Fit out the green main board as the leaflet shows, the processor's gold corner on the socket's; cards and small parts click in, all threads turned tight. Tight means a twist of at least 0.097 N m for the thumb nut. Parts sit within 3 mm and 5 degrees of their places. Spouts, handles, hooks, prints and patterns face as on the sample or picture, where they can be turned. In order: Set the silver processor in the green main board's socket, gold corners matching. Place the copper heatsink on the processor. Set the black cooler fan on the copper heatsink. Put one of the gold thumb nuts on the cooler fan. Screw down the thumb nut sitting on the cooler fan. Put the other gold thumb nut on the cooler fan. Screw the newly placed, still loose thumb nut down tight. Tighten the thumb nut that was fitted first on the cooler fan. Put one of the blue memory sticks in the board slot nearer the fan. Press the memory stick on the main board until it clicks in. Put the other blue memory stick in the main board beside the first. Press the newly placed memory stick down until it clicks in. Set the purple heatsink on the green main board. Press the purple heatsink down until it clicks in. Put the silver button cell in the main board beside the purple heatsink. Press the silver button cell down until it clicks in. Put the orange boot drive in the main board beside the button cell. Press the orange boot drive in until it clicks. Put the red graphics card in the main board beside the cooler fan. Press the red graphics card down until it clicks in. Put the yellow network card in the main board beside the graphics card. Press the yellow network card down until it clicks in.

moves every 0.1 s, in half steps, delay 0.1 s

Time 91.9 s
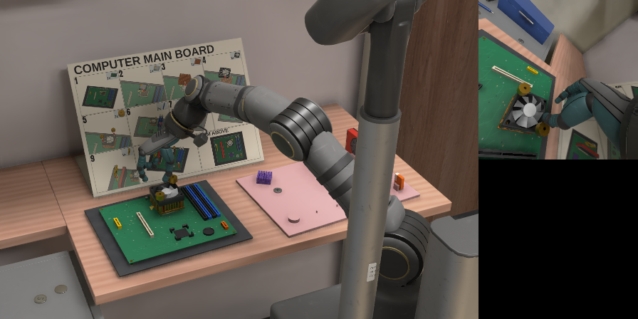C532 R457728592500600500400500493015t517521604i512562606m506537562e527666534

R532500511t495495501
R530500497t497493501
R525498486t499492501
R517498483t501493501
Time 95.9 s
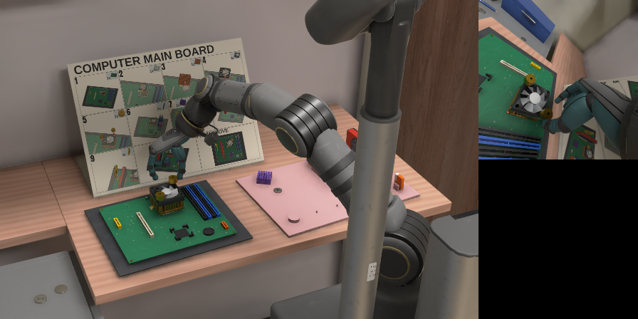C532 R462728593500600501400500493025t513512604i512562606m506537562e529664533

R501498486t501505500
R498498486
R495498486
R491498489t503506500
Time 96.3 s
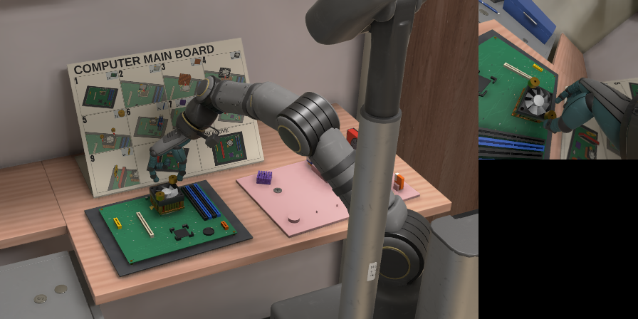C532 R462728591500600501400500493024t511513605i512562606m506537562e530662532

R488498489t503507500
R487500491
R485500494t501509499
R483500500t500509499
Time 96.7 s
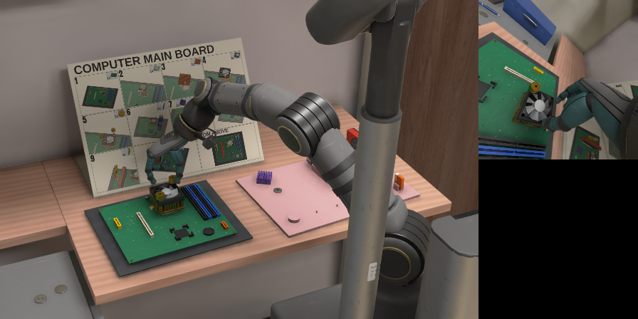C532 R461728589500600500400500493024t514513605i512562606m506537562e529662531

R483500503
R485498507t498507499
R490500510
R492500514t497501499
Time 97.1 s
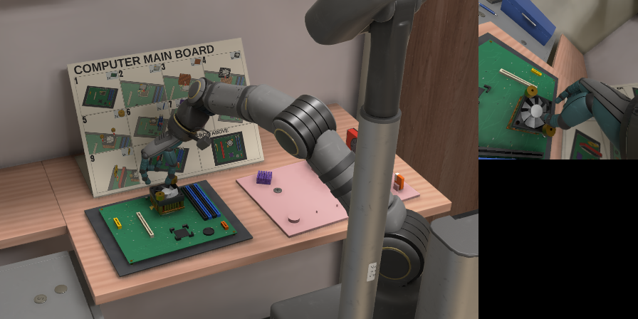C532 R458728589500600500400500493015t514521604i512562606m506537562e528663531

R493500512t498496500
R495498511t498494501
Rt499493501
Rt499494501
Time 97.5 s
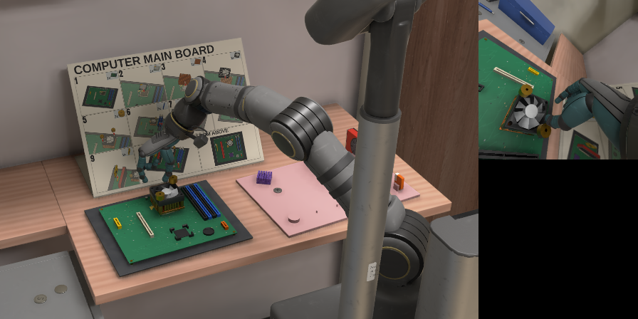C532 R457728590500600500400500493016t513520604i512562606m506537562e527665533

Rt498494501
Rt498494500
Rt498493500
R503500502
R496500502t498493500
R495500496
R503500485t497493500
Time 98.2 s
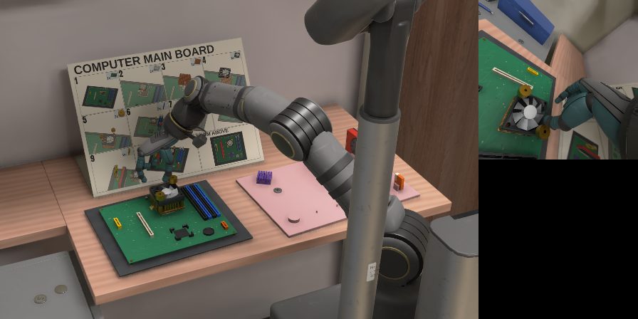C532 R456728590500600500400500493019t513517604i512562606m506537562e527665533

R517498477
R531498478
R539498487
R543500502t501495501
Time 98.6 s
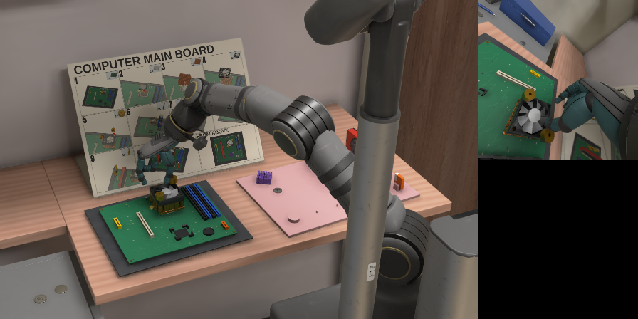C532 R457728587500600501400500493021t511516604i512562606m506537562e528663531

R537500514493500500500
R525500521481500499500t501502501
R515500521467500498500t501504500
R510500520458500496500t501504500
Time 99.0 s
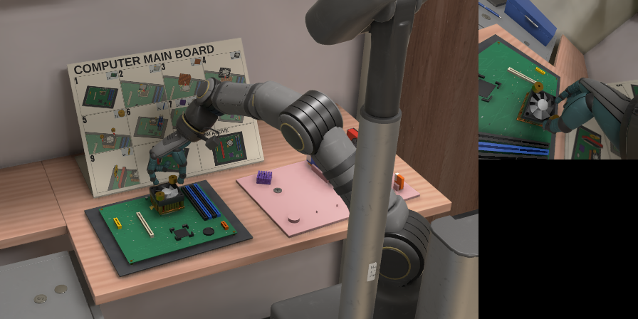C532 R463728588500600497400500493025t512512605i512562606m506537562e530661532

R509502519452502497500
R509502519452502497500
R507504518452500497500
R507504520454500499500
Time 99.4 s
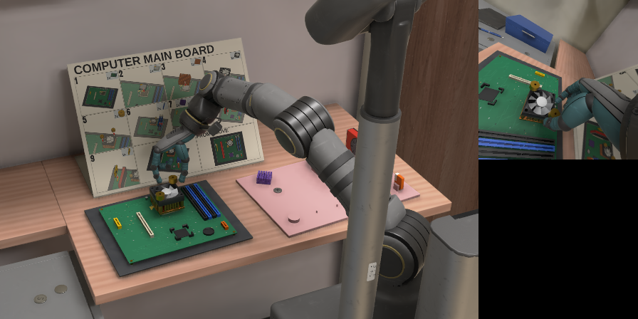C532 R464728590502597476400500493022t512515605i512562606m506537562e529670542

R508504516460500498500
R506502512473500500500
hold
hold
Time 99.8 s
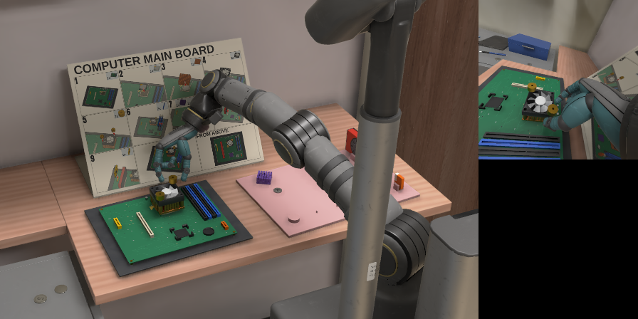C532 R465729593504588452400501493022t512515605i512562606m506537562e529682553

hold
R503498500
hold
hold
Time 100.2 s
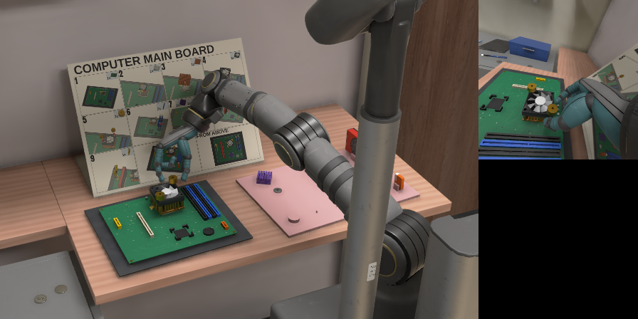C532 R465729593503587450400500493022t512515605i512562606m506537562e530684554

Rt500503500i500497500
R500500500t500506500i500494500
Ri500494500
Rt500506500i500494500
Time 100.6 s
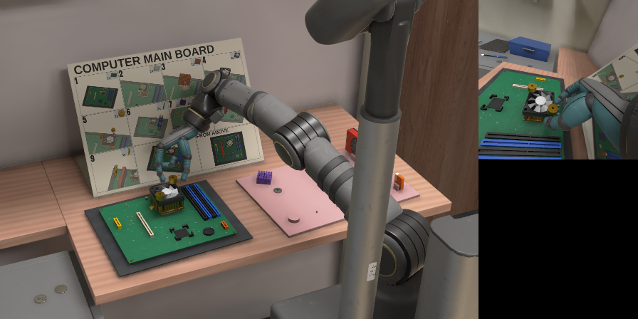C532 R465729593503587450400500493018t512518605i512560606m506537562e530683554

Rt500506500i500494500
Rt500506500i500493500
Rt500506500i501493500
Rt500503499i500497499
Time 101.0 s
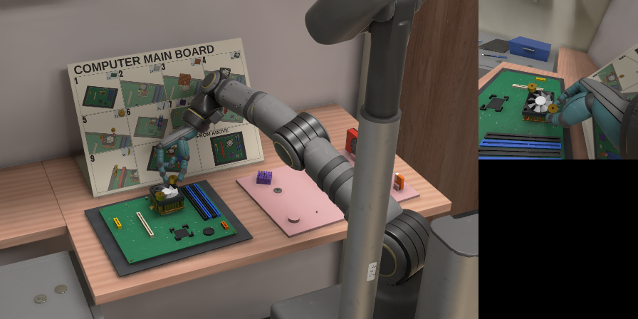C532 R465729593503587450400500493008t512524605i513553606m506537562e530683554

R502500501500510500500t502517494i503484493m500500498
R503500500500524500500t504530486i506472485m500500497e495458469
R506498499500538500500t505537480i508466479
R507498498500546500500i507467480m500500497
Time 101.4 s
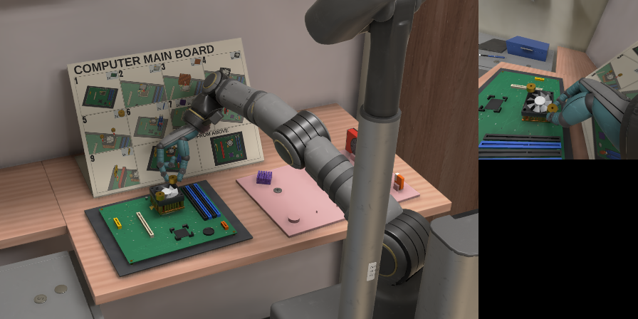C532 R465729593501587450400500497005t512526605i513550605m506537561e530681552

R507498498500550500500
R507498498500552500500t508534482m500500497
R505498496500552500500
R505500496500552500500
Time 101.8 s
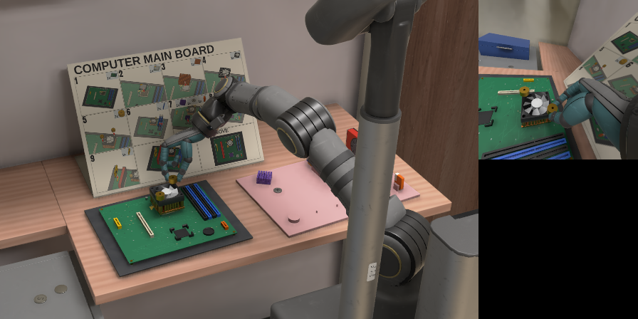C532 R466729593488587451403500524003t509528604i514551605m506537558e530670544

R505500496500550500500t510533482m500500497
R504500495500550500500
R502498497500542500500
R502498497500528500500m500501498
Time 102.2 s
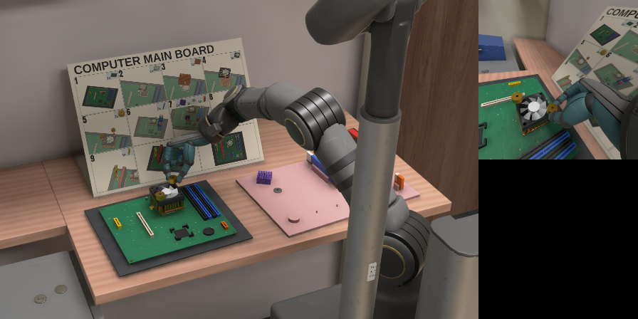C532 R466729593475587457414500550003t510528604i514551605m506537555e533662536

hold
hold
hold
R500498497500516500500
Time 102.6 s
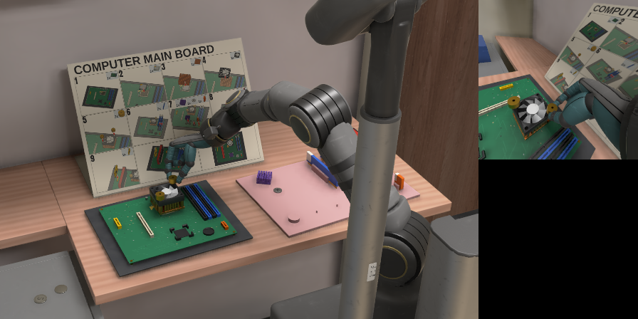C532 R466729593470587460420500561004t510528604i514551605m506538553e535659533

R500498497500530500500
R501498496500544500500e508474459
R501498496500548500500t510534482i507467480
R501498496500550500500
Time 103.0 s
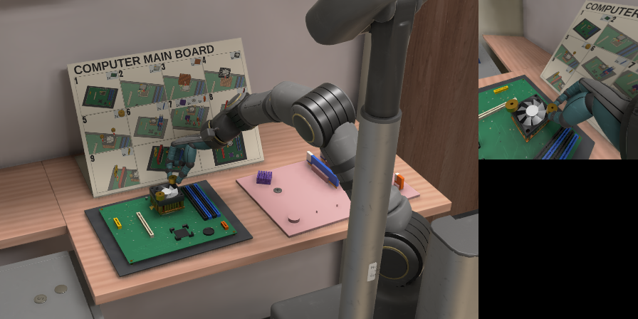C532 R466729593465587464429500570004t510527604i514550605m506538553e536657530

R499498494500552500500
R499500494500552500500
R499498494500552500500
R499500494500550500500
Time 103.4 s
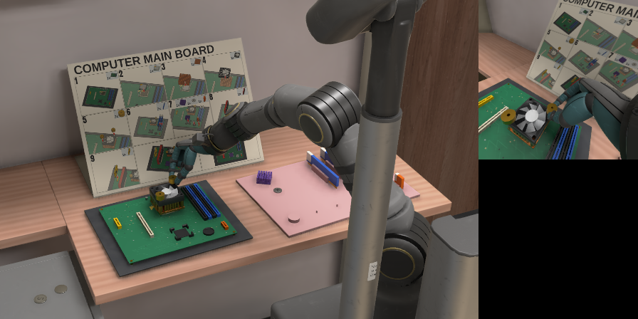C532 R467729593457587475451500587004t511527604i513550605m506538553e538653523

R498500496500550500500
R498500496500550500500
R496500495500548500500
R495498496502536501500
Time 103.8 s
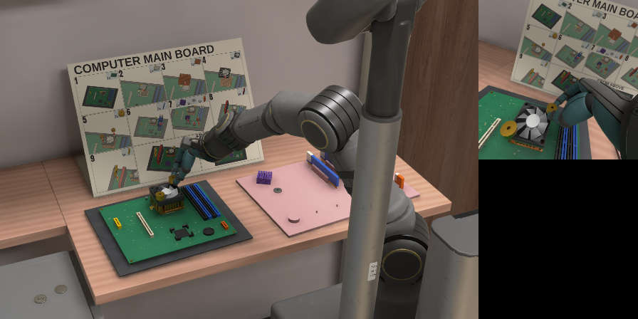C532 R467729592452587488478501597004t512527604i513550605m506538553e537652516

hold
hold
hold
hold
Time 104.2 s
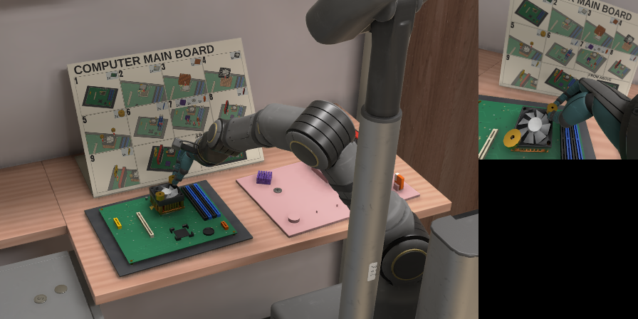C532 R467729592450587496493500600004t512527604i513551605m506538553e532654509

R497500500500516500500
R500500500498532499500
R500500497500546500500
R497498498500550500500
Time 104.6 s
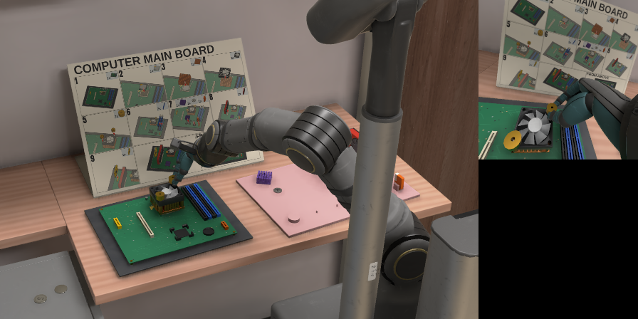C532 R467729592450587499499501600004t512527604i513550605m506538553e529657505

R497498498503552500500e426612411
R497496498503552500500
R497498498503554500500
R496498499502554501500
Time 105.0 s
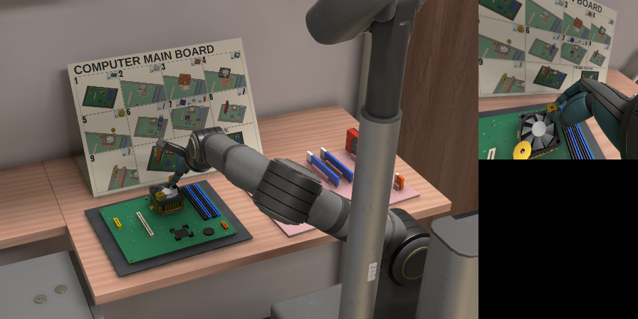C532 R467729591452587513527500596004t513527604i513550605m506538553e518672491

R496498499500554500500
R497498500500550500500t510534481i508468481
R497498500500536500500
hold
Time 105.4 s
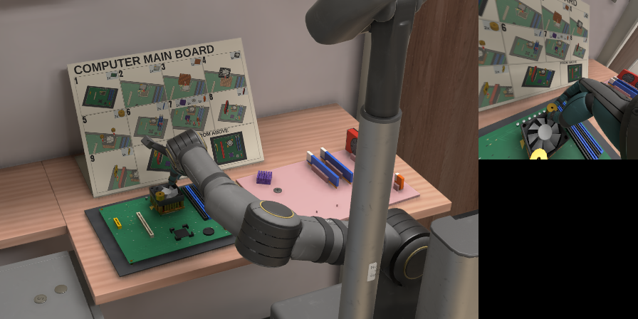C532 R467729591457587525551500586004t512527604i513550605m506538553e511687486

R499498504
hold
hold
R498498503500510500500
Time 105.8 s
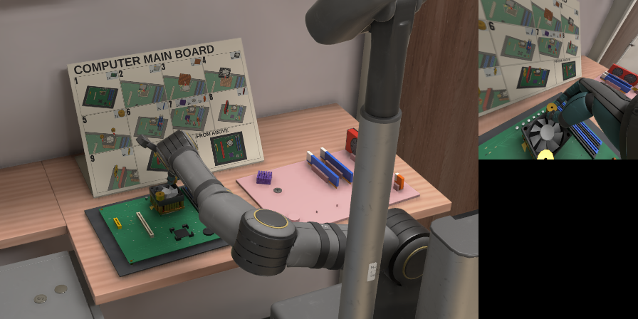C532 R467729591460587530561500580004t513527604i513550605m506538553e510690487

R499498502500518500500
R497498500500524500500
R499498502502524501500
R498498503502518501500
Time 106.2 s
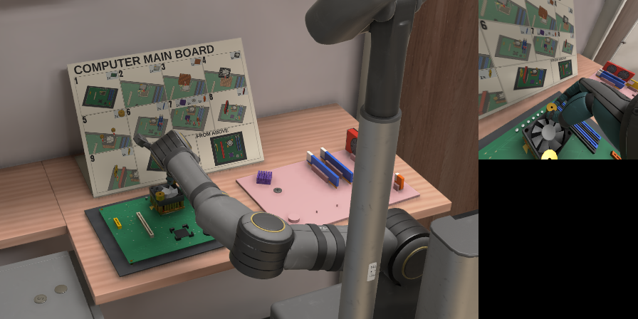C532 R467729591463587533567500574004t513527604i513550605m506538553e510692487

hold
hold
R499498504500502500500
hold
hold
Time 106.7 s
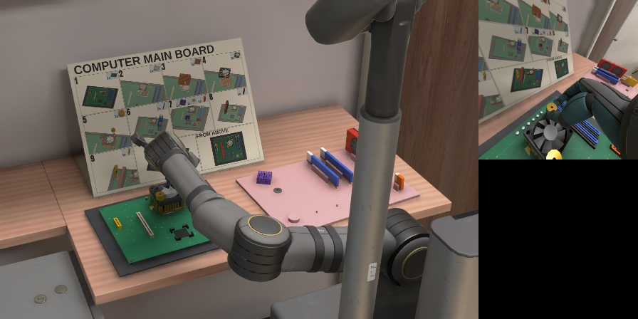C532 R467729591465587536572500570004t513527604i513550605m506538553e509694488

hold
R500500503
hold
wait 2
Rt504522491i504479490
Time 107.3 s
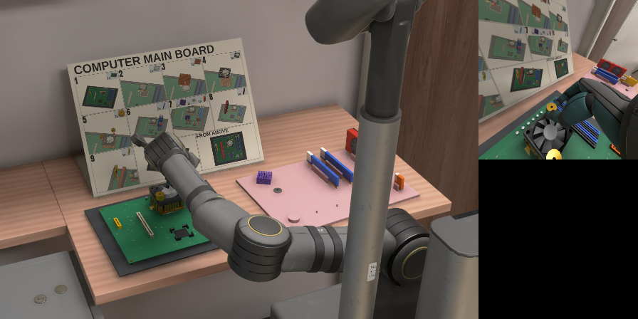C532 R467729590465587536572500570004t514527604i513550605m506538553e509694488

Rt501504499i501496499
Rt500499500i500501500
Rt500499500i499501500
Rt501499500i500501500
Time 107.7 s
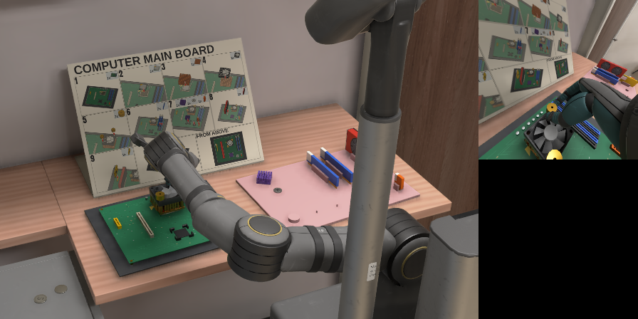C532 R466729591465586536572500570007t513525605i513552606m506538553e509694488

Rt501498500i500502500
Rt500493500i500507500m500499502
Rt500490499i500510499m500498504
Rt499493500i500507500m500500505
Rt500498500m499500505
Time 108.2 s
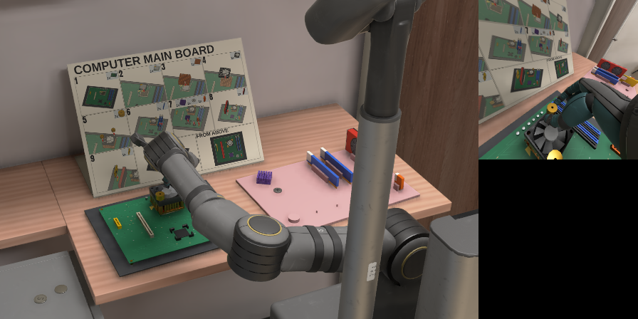C532 R466729591465586536572500569016t513519604i513559605m506537555e509694488

Rm499500505
Rt500501500m500500504
Rm500500503
hold
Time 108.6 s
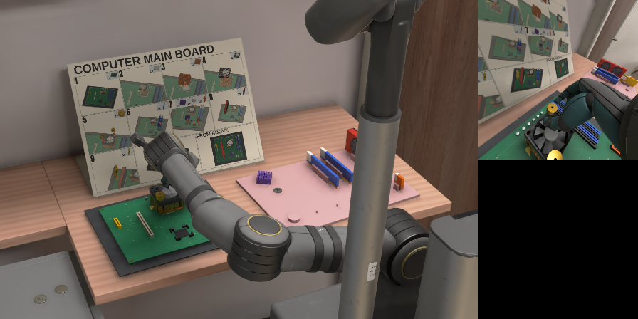C532 R466729591465586536572500569021t513516604i513563606m505537561e509694488

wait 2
R502498504500486500500
R502496504500472500500
R504496505500458500500
R502498504500454500500
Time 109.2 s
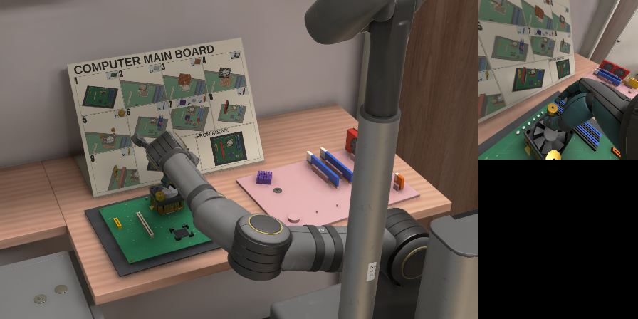C532 R466729591463587534568500574020t513516604i513563606m505537562e509693488

R502498504500452500500
R501500506500452500500
R501500506500452500500
R502500507500452500500
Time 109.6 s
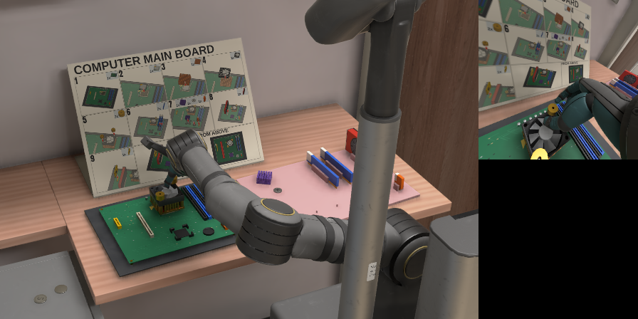C532 R466729591456587523546500589020t513516604i513563606m505537562e513683486

R504500505500452500500
R504500505499452502500
R504500505499452502500
R502498504500452500500e567414584
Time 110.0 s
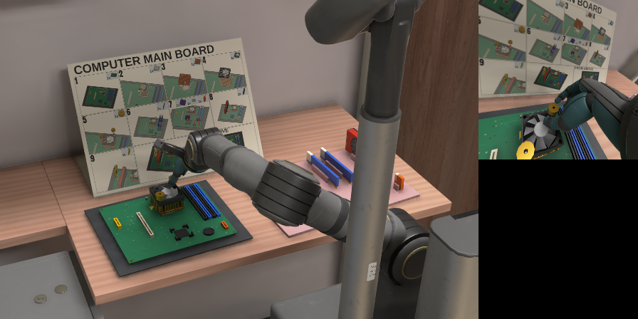C532 R466729591452587512524500597020t513516604i513563606m505537562e520668493

R502498504500452500500t499500500
R499498504500452500500
R501498506500452500500
R499496504500452500500
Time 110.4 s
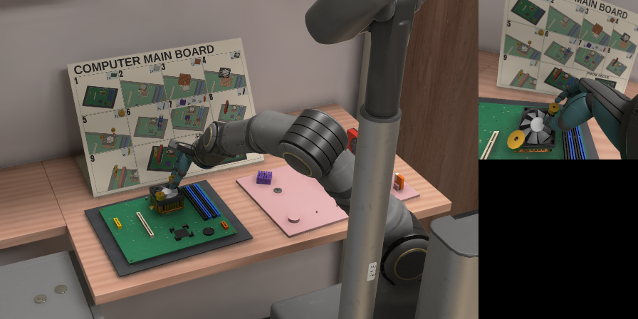C532 R466729591450587497494500600020t514517604i513563606m505537562e531655508

R499494504500450500500t498500500
R499496504500450500500
R499496504500450500500
R499496504500452503500
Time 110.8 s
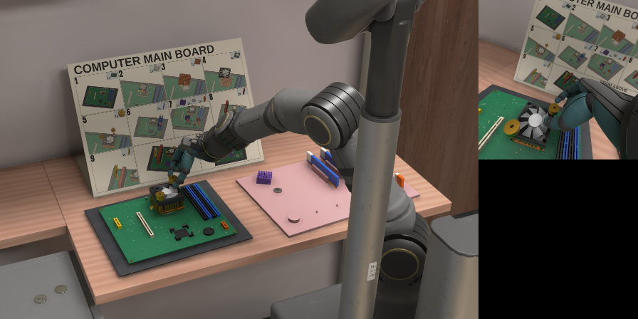C532 R466729592453587484468500595020t513517604i513563606m505537562e539651520

R499498504499452502500
R501500506499452502500
R501500506500452500500
R501500506500456500500
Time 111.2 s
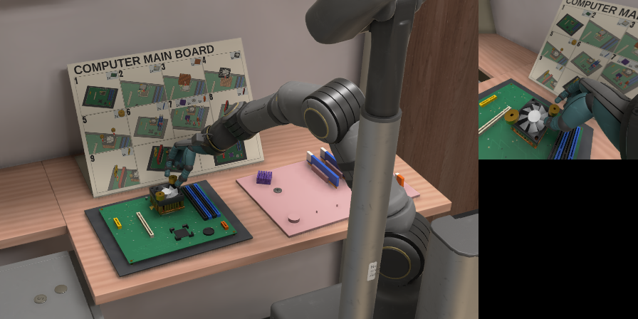C532 R466728592459587472443500582020t512517604i513563606m505537562e539653527

R500498503500468500500
hold
hold
R502500501
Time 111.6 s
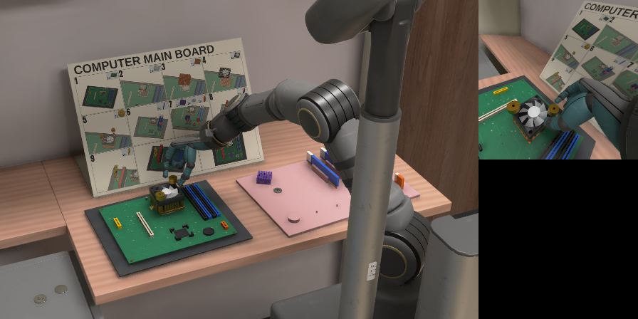C532 R466729592466587464428500569020t512517604i513563606m505537562e538656531

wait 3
R500500503t501503500i500497500
R499500504t501505500i500494500
Rt500505500
Rt500504500i500494500
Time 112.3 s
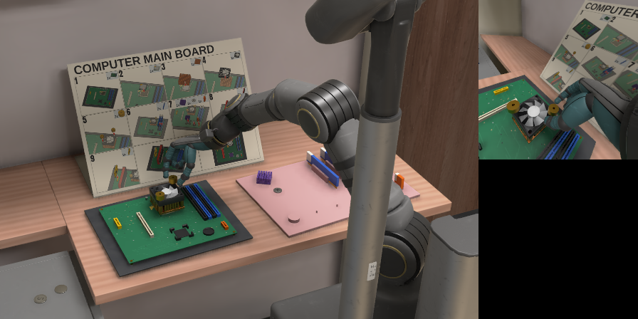C532 R466729592466587464428500569017t513519604i513560606m505537562e538656532

Rt500504500i500494500
Rt500504500i500494500
Rt500504500i500494500
Rt500499500i501493500
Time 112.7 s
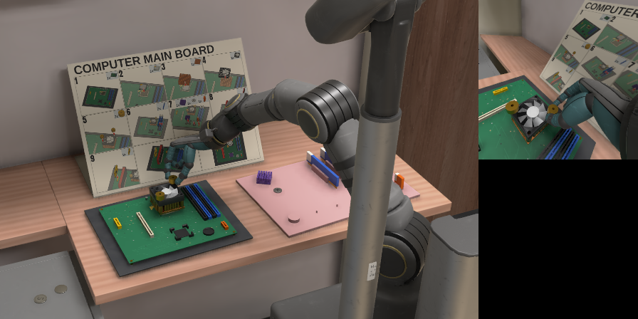C532 R466729593466587464428500569009t513523605i513553606m505537562e537656532

R502498501500508500500t501512496i502486495m500500499
R503500500500524500500t503526490i505474487m500500497e502488477
R505500496500538500500t504536482i507467478
R505498496500548500500i507468480m500500497
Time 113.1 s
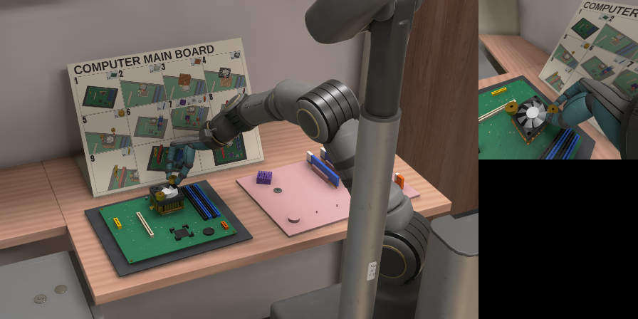C532 R466729593464587465430500572007t513524604i513549606m505537561e538656531

R505498496500550500500t504536482i507468480m500500497
R505498496500550500500
R505498496500550500500t507535482m500500497
R505500496500552500500
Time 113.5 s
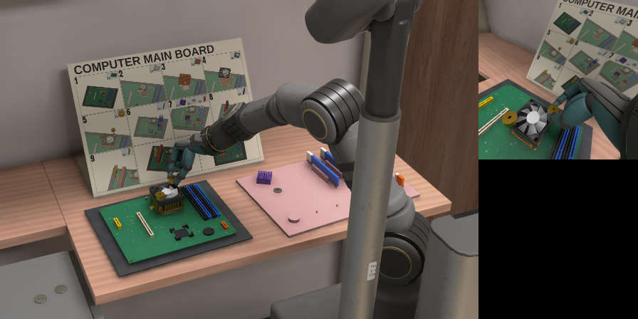C532 R466729592456587476452500588005t510526604i514549605m505537558e539652525

R504500498500544500500
Ri507466479m500500498
hold
Rt512533484m500500498
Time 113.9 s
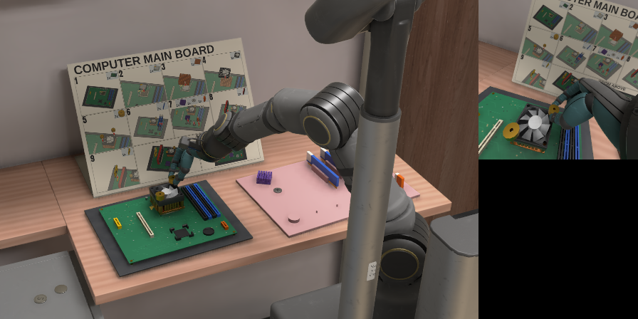C532 R466729592451586487475500597004t507527603i514550606m505537555e538651518

hold
hold
R504502501500516500500
R504502498500532500500t512533483m500501499
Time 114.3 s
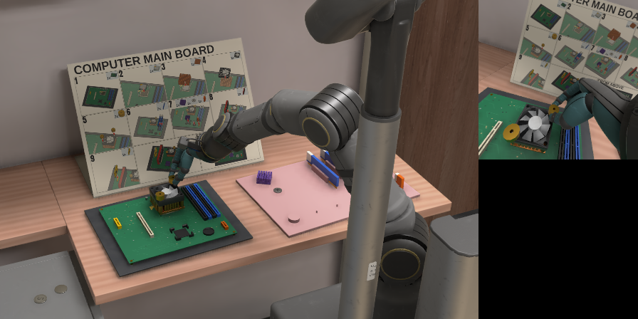C532 R466729592451587488476500597004t508527603i514550606m505537554e538651518

R504502498500544500500
R502500497501548498500
R502500497501550498500
R502500497501550498500
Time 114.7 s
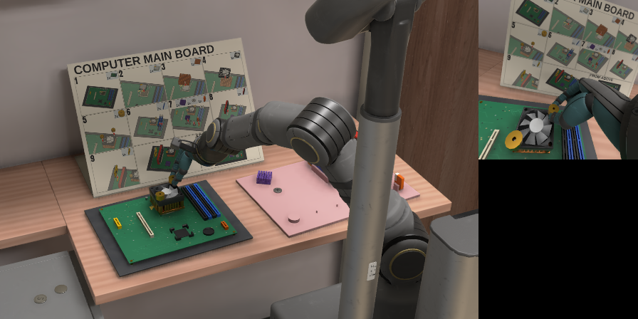C532 R466729592450587497495501600005t509527603i514550606m505538553e531655509

R502500497502550501500t514533483
R502500497502550501500
R502500497502550501500e442608433
R502500497501548498500
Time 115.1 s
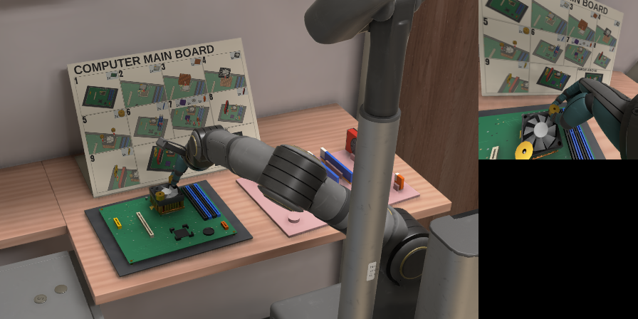C532 R466729592451587510522501598004t506528603i515550606m505538553e520668494

R504500498501536498500t518532483
hold
hold
hold
